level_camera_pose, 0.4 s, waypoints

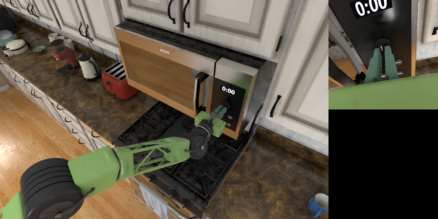R 198 666 639, 64 0 77, 77 0 -64, 10. Base. Camera 1231, -6 72 69, 100 8 0
R549667410564500577577500436010 B500500500

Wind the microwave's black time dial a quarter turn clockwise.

R549666410564500577576512437000
